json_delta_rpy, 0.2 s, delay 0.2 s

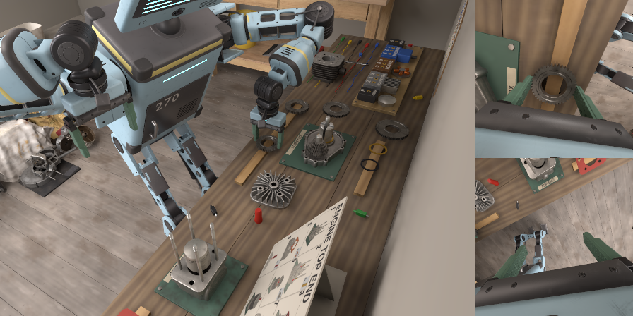R 319 -343 345, 0 0 -100, 0 -100 0, 110. L 347 170 28, 0 1 -100, -98 -22 0, 81. Base. Camera 943 -574 800, -53 52 -67, 73 68 -5

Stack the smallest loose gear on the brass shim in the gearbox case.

{"left": {"position": {"x": 5.3, "y": 4.8, "z": 21.6}, "grip": 0.65}}
